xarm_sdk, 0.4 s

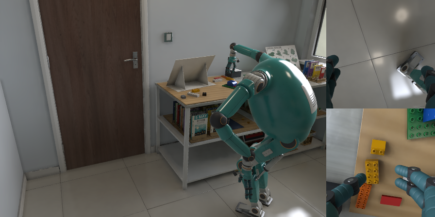R 555 -591 880, 2 0 -100, 24 97 0, 45, tips 0 -32 145, 12 31 147, -12 31 146. L -8 395 435, 0 -1 -100, 67 -75 1, 126, tips 0 75 145, 12 -74 147, -12 -74 147. Base. Camera -390 1705 1480, 56 -74 -38, -79 -61 0
right.set_servo_cartesian([555.2, -590.7, 879.5, 180.0, 1.0, 166.2])
right.set_gripper_position(304)
right.move_thumb(0.0, -31.5, 145.0)
right.move_index(11.5, 30.5, 146.6)
right.move_middle(-11.5, 30.7, 146.2)
left.set_servo_cartesian([-7.9, 395.2, 435.3, 179.5, 0.2, 41.7])
left.set_gripper_position(850)
left.move_thumb(0.0, 75.1, 145.5)
left.move_index(11.5, -74.0, 146.6)
left.move_middle(-11.5, -74.0, 146.6)
base.move(0.0, 0.0, 0.0)

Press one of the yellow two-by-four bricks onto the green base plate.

right.set_servo_cartesian([579.3, -616.8, 861.2, 181.2, 1.0, 163.0])
right.set_gripper_position(305)
right.move_thumb(0.0, -31.6, 144.9)
right.move_index(11.5, 30.6, 146.5)
right.move_middle(-11.5, 30.8, 146.1)
left.set_servo_cartesian([-8.0, 395.3, 435.2, 179.5, 0.2, 41.7])
base.move(0.0, -0.2, 0.0)
